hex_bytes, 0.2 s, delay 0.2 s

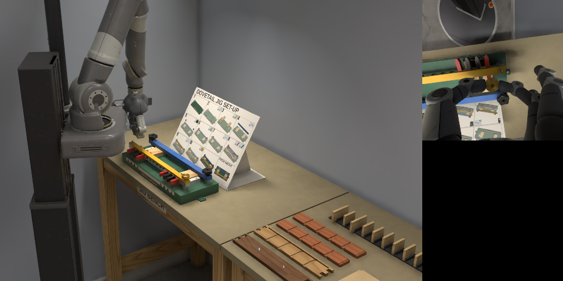R -295 925 2152, -3 100 4, -43 -5 90, 21, tips 0 -24 157, 30 95 176, 0 20 160, -30 97 176. Base. Camera 1053, 0 40 91, 100 0 0

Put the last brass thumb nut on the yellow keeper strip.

81383C8757FB7FA79FF63800800800800800800800800800800800800800800800
